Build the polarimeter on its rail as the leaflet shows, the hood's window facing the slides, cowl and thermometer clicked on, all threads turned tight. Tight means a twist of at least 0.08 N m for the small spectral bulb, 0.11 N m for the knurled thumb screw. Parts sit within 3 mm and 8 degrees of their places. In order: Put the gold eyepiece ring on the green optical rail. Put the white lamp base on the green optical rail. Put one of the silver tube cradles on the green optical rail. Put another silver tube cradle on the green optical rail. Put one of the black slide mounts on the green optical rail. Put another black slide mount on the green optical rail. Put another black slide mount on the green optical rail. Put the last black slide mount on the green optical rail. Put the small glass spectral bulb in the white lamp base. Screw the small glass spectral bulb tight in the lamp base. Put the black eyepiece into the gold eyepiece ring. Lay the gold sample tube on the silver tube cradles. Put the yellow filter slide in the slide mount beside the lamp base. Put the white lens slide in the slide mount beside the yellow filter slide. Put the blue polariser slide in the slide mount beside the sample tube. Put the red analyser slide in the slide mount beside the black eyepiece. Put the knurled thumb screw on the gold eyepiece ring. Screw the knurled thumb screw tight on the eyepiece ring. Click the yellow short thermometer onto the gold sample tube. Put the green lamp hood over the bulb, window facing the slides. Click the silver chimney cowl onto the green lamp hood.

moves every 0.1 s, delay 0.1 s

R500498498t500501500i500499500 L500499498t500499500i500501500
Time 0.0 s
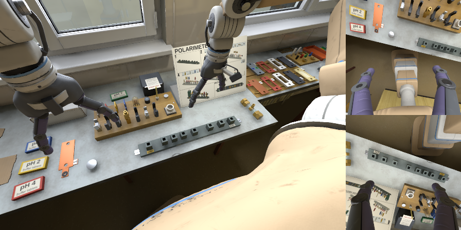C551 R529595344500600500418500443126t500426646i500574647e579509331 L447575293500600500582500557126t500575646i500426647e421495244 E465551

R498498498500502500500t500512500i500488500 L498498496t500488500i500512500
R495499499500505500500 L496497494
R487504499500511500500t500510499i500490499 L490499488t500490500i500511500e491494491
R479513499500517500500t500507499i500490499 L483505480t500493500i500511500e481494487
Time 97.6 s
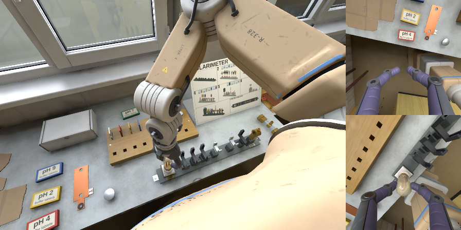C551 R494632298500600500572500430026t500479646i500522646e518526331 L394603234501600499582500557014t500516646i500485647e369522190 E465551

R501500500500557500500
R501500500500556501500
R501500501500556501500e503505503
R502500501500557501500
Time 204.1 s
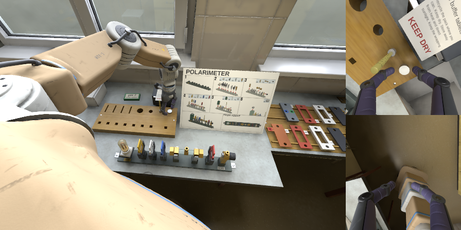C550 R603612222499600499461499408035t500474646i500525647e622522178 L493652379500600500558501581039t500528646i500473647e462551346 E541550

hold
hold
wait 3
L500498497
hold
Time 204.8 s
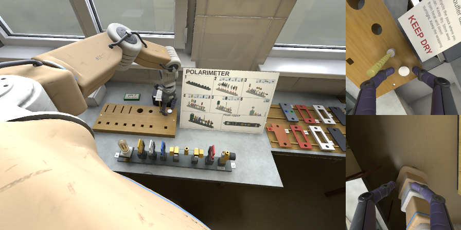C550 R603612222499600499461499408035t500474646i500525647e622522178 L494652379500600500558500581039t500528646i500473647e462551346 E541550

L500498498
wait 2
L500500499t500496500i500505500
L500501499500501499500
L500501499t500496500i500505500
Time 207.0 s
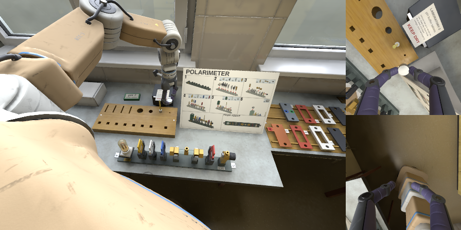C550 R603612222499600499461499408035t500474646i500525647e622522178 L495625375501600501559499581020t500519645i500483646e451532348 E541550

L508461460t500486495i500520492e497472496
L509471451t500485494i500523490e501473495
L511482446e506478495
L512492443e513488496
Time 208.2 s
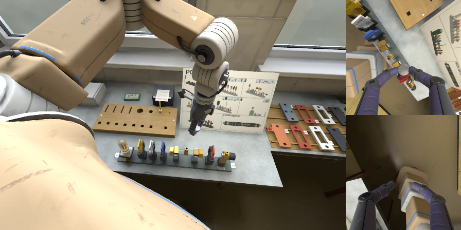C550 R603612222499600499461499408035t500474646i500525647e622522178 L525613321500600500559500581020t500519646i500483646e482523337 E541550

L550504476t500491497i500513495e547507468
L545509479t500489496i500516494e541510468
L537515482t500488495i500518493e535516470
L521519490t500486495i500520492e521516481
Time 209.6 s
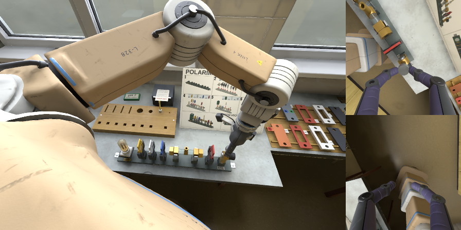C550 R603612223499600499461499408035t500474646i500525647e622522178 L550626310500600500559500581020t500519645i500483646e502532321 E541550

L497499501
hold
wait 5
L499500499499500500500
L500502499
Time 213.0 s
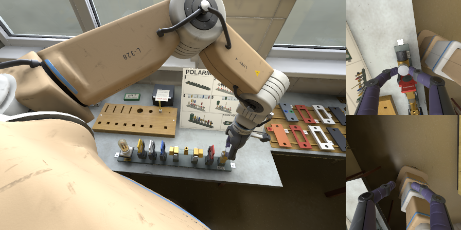C550 R603612223499600499461499408035t500474646i500525647e622522179 L550630311500600500472500404017t500517645i500484645e504527318 E541550

Lt500483493i500526488
L498499499t500494498i500510497
L498497499t500501500i500499500
Lt500503500i500497500
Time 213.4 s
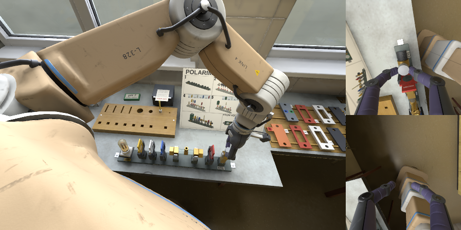C550 R603612223499600499461499408035t500474646i500525647e622522178 L549630311500600500472500404020t500519645i500483646e504526318 E541550

L498498500500496500500t500503500i500496500
L498498499500477500500
L498499499500456500500
L499499499500445500500i500498500
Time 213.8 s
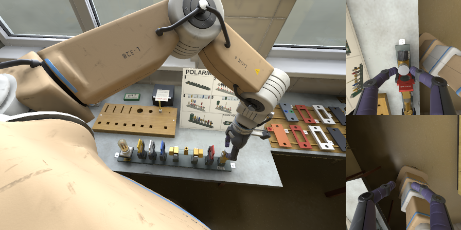C550 R603612223499600499461499408035t500474646i500525647e622522178 L549630311500600499514499401027t500522645i500479646e504528319 E541550

L499499499501443501500t500501500i500498500
L499498499501442501500t500502501i500498501
L498499499500442500500i500498501
L498499499500443500500
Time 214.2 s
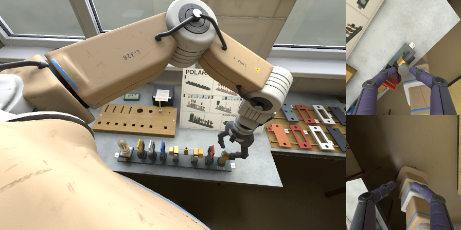C550 R603612223499600499461499408035t500474646i500525647e622522178 L549630310500600499583500444031t500524646i500477647e503534322 E541550

L499499500500444501500t500501500i500499500
L499499500500443501500
L498499500501443500500e500504500
L498499499501443500500e501500499
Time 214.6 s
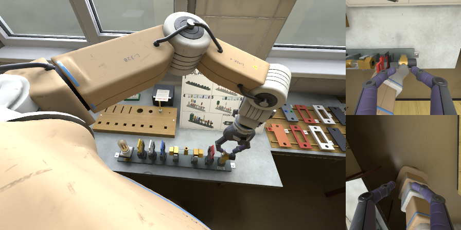C550 R603612223499600499461499408035t500474646i500525647e622522178 L550630310500600499597500524032t500525646i500476647e502538323 E541550

L499498499500443501500e503500498
L499499499500444501500e503500497
L499498500500443500500e501499500
L498498500500442500500e500501501
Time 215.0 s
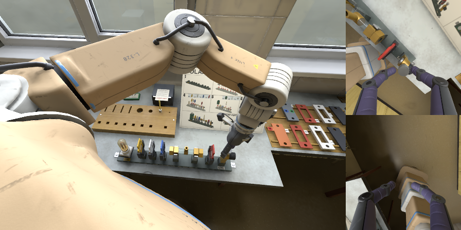C550 R603611222499600499461499408035t500474646i500525647e622522178 L550629310500600499557501582033t500525646i500476647e502537323 E541550

L498499500500443501500e502500498
L498500499500443501500
L498498499500443500500e501501499
L498498500500443500500e501497500
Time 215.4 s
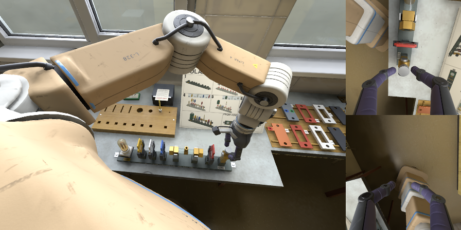C550 R603612223499600499461499408035t500474646i500525647e622522178 L550630310500600499478501598033t500525646i500476647e502538323 E541550

L498499501500442501500
L498500500500442501500e502504499
L499498500501446500500e502498498
L498499499501465500500
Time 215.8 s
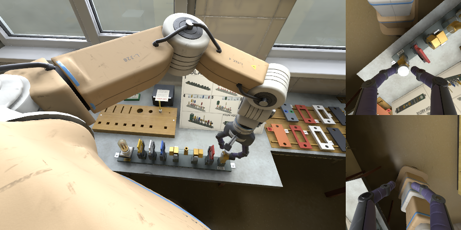C550 R603612223499600499461499408035t500474646i500525647e622522178 L550630310500600500410501544033t500525646i500476647e502538323 E541550

L498498499500487500500
hold
hold
Lt500495500i500505500
hold
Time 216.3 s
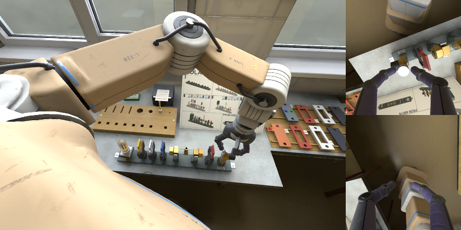C550 R603612223499600499461499408035t500474646i500525647e622522178 L550630310500600499408500540032t500525646i500476647e502538323 E541550

Lt500495500i500505500
Lt500495500i500505500
Lt500498500i500505500
Lt500496499i500507498
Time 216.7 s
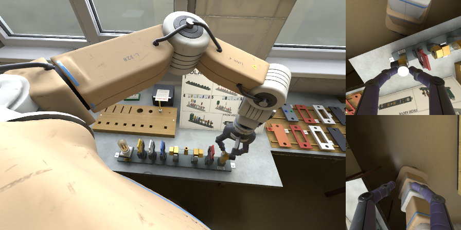C550 R603612223499600499461499408035t500474646i500525647e622522178 L550629310500600499408500540021t500519646i500481647e502538323 E541550

Lt500486494i500521491
Lt500477489i500532483
Lt500475487i500535480
Lt500475488i500536480
hold
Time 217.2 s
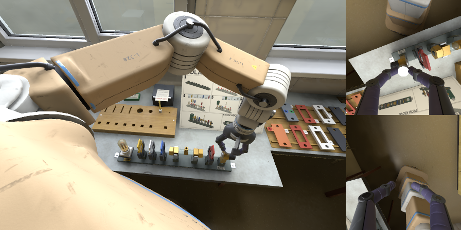C550 R603612223499600499461499408035t500474646i500525647e622522178 L550630310500600499408500540018t500517645i500483646e502538323 E541550

hold
L499499500500504500500
L499501500500523500500
L498502499500544499500
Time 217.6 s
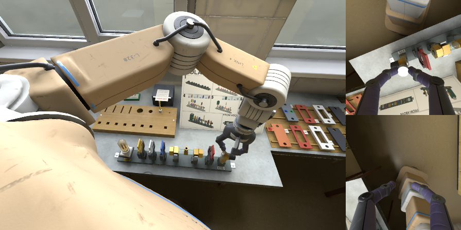C550 R603612223499600499461499408035t500474646i500525647e622522178 L550630310500600499419500558018t500517645i500483646e502537322 E541550

L498502499500554499500e503490496
L498502500499558499500
L498502500499558500500
L498502499500558500500e505488492
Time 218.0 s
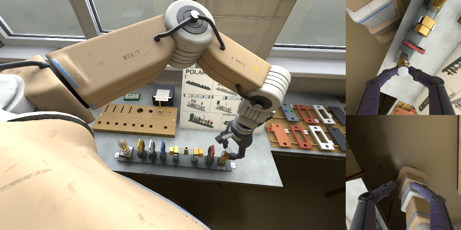C550 R603612223499600499461499408035t500474646i500525647e622522178 L550630310500600499477501597018t500517645i500483646e503532321 E541550

L498502499500559499500
L498502499500557499500e502498497
L498502499500558500500e502506499
L498502499500558500500
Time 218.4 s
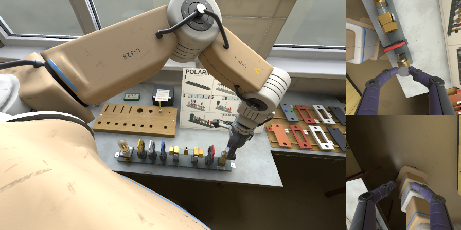C550 R603612223499600499461499408035t500474646i500525647e622522178 L550630311500600499557501582018t500517645i500483646e504530320 E541550

L498502499500559499500e502504498
L497502499500558499500e500504501
L497502500499558500500e502504498
L498502500500558500500e502503498
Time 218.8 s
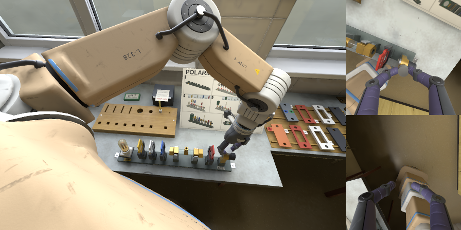C550 R603612223499600499461499408035t500474646i500525647e622522178 L550630310499600499600501503018t500517645i500483646e504530319 E541550

L498502500500558499500e501502499
L497502500500558499500e501503499
L497502500500557500500e501505500
L498502500500558500500e501504500
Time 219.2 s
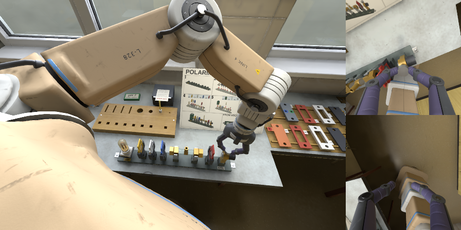C550 R603612223499600499461499408035t500474646i500525647e622522179 L550630311500600500570500428018t500517645i500483646e504530319 E541550

L498502500500559500500e501504500
L498502500500559499500e501503499
L498502500499559500500
L498502500500555500500
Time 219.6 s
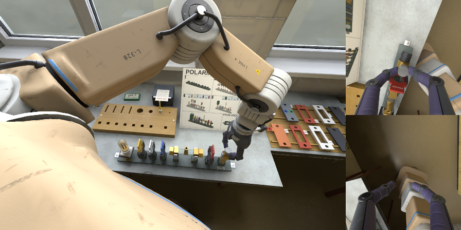C550 R603612223499600499461499408035t500474646i500525647e622522179 L550630310500600500492500400018t500517645i500483646e505529319 E541550

L498502500500534500500
L498502500500513500500
hold
hold
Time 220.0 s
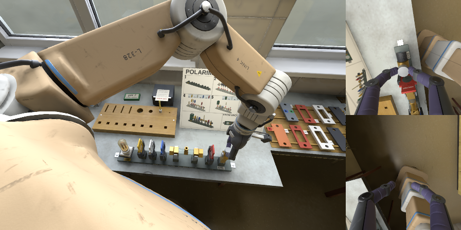C550 R603612223499600499461499408035t500474646i500525647e622522179 L550630310500600500472500404018t500517645i500483646e505527317 E541550

L498499501t500481492i500528487
L498498501t500493498i500510497
L498498500t500501500i500499500
L498498499500496499500t500503500i500497500
L498499499500477500500t500504500i500496500
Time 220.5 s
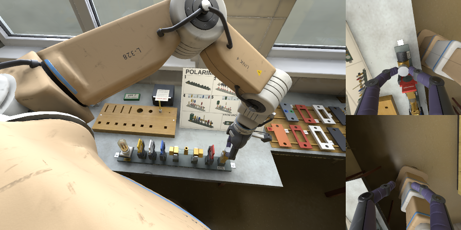C550 R603612223499600499461499408035t500474646i500525647e622522178 L550630310500600500474500403023t500520646i500481647e504527318 E541550

L498499500500456500500t500505500i500495500
L498499500500445500500
L498499500500443500500
L498499499500443501500
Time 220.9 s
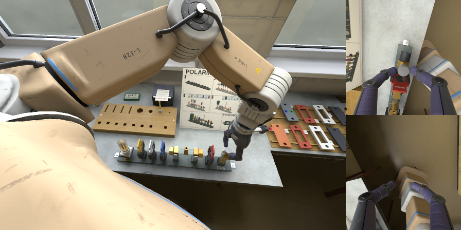C550 R603612223499600499461499408035t500474646i500525647e622522178 L550630310500600500535500406031t500524646i500476647e503531320 E541550

L498499500500444501500
L498499499500442500500
L498499500501442500500
L498498500501442501500e501508499
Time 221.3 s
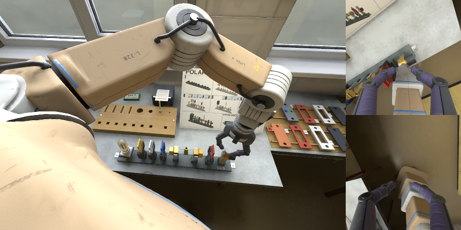C550 R603612223499600499461499408035t500474646i500525647e622522178 L550630310500600499592500462032t500525646i500476647e502537322 E541550

L498499499500442501500e502503498
L498499499500443500500
L498498500500442500500e501500500
Re500501501 L498500500500444501500e503498497
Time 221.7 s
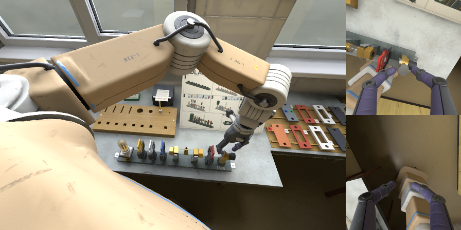C550 R603613222499600499461499408035t500474646i500525647e622523179 L550631310500600499585501553032t500525646i500476647e502539323 E541550

L499499499500444501500
L498499498500442500500e501503499
Re500500502 L499497500501443500500e501497499
L498499500500443501500e502499498
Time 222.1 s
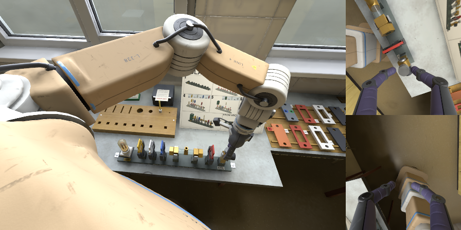C550 R603614223499600499461499408035t500474646i500525647e622523179 L550631310500600499530501595032t500525646i500476647e502539323 E541550

L498500499500442501500e502503498
L499497500500442500500e501498500
L498499500500443500500
L498499500500442500500e500501500
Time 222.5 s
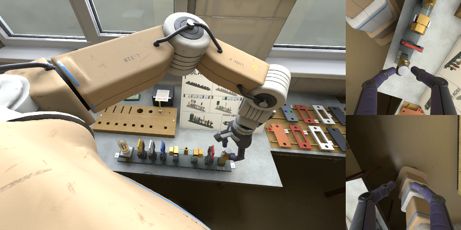C550 R603612223499600499461499408035t500474646i500525647e622522178 L550630310500600499442501581032t500525646i500476647e502539323 E541550

L498499500500445501500e503500498
L498498500500466501500
L499498499500486500500
hold
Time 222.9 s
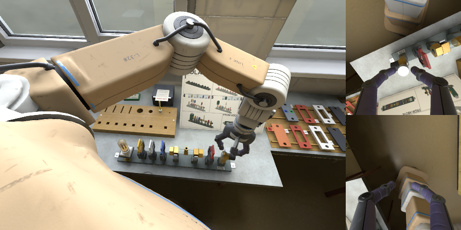C550 R603612223499600499461499408035t500474646i500525647e622522178 L550630310500600499409501542032t500525646i500476647e502538323 E541550

L498499500
Lt500495500i500505500
hold
Li500505500
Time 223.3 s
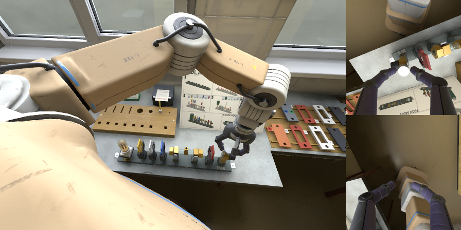C550 R603612223499600499461499408035t500474646i500525647e622522178 L550630310500600499409501541024t500521646i500480647e502538323 E541550

Lt500496500i500505500
Lt500495500i500505500
Lt500499500i500502500
Lt500491496i500515494
Lt500482491i500529485
Lt500475487i500536479
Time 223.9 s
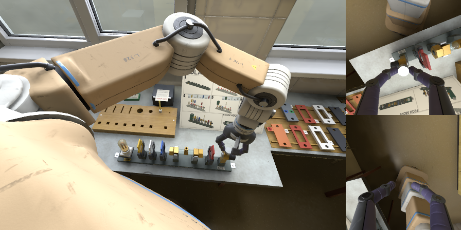C550 R603612223499600499461499408035t500474646i500525647e622522178 L550630310500600499409501541019t500518646i500483647e502538323 E541550

Lt500476488i500535480
hold
hold
L498498500500504500500
L498500500500523499500
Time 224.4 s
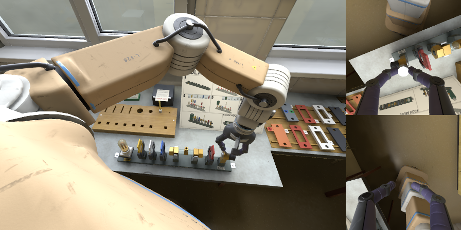C550 R603612223499600499461499408035t500474646i500525647e622522178 L550630310500600499410501543018t500517645i500483646e502538323 E541550

L499502499500544499500e504491496
L499502499500555499500
L498502500500558500500
L498502500500558500500
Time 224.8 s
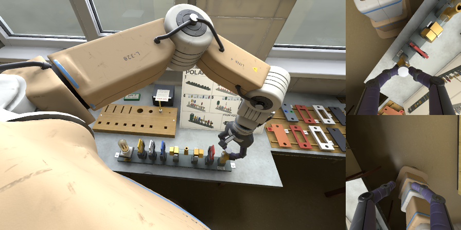C550 R603612223499600499461499408035t500474646i500525647e622522178 L550630310500600499469501595018t500517645i500483646e503534321 E541550

L498501499500559500500
L498501499500557499500
L498502500499557499500e503496495
L498502500499558500500e502501498
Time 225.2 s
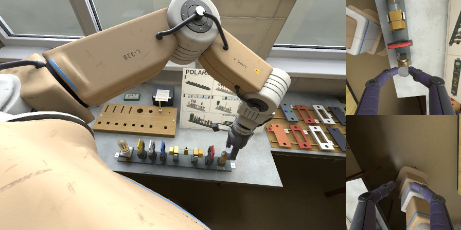C550 R603612223499600499461499408035t500474646i500525647e622522178 L550630310500600499541501591018t500517645i500483646e504530319 E541550

L498501499500557500500e503504497
L498501499500558499500e502504498
L498502499500558499500e501503499
L497501500500558499500e501503499
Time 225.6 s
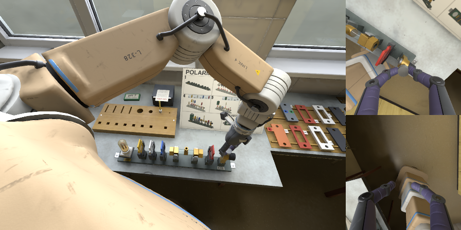C550 R603612223499600499461499408035t500474646i500525647e622522178 L550630310500600499595501532018t500517645i500483646e504530319 E541550

L497501500500558499500e501502499
L498502500500557500500e502502498
L498501500500558500500e502503498
L498501500500557500500e501505500
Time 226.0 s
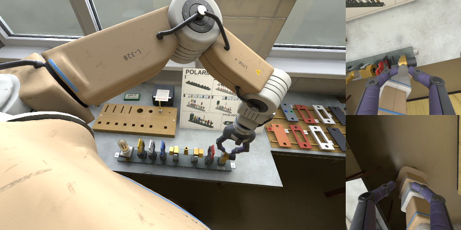C550 R603612223499600499461499408035t500474646i500525647e622522178 L550630311499600500588500452018t500517645i500483646e504530319 E541550

L498502500500557499500e500504501
L498501500499557499500e501502499
L498501500499559500500e502502498
L498502500500558500500
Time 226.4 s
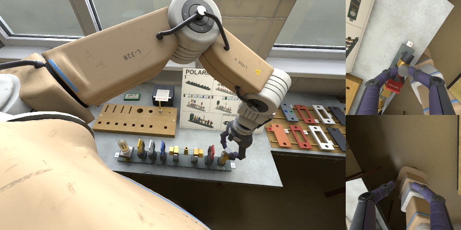C550 R603612223499600499461499408035t500474646i500525647e622522179 L550631311499600499523500403018t500517645i500483646e504530319 E541550

L498501500500554499500
L498501500500534499500
hold
hold
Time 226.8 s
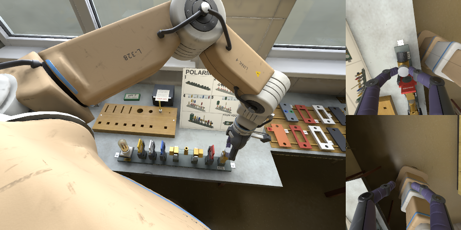C550 R603612223499600499461499408035t500474646i500525647e622522179 L550631311500600500472500404018t500517645i500483646e505527318 E541550

hold
L498499500t500488495i500519492
L498497500t500499500i500501500
Lt500502500i500498500
L498498500500496500500t500503500i500496500
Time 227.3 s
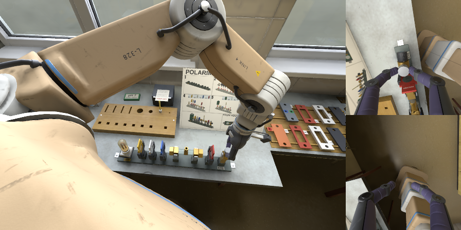C550 R603612223499600499461499408035t500474646i500525647e622522178 L550630310500600500472500404022t500520645i500482646e504527318 E541550

L498498500500477500500t500503500
L498498499500456500500
L498499500500446500500i500497500
L498500500500443501500t500501500
